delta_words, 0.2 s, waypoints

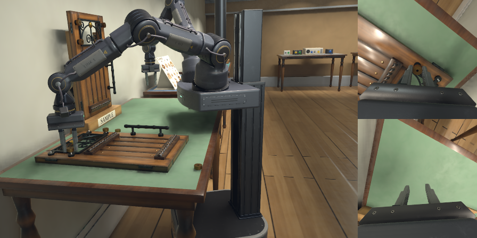R -189 253 1846, 1 100 0, 95 0 31, 42. L -383 333 909, -1 100 0, -96 -1 -27, 24. Base. Camera 385, -1 26 97, 100 4 0

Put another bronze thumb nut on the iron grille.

R right 0 L down 7 cw 2 close 7 B500500500
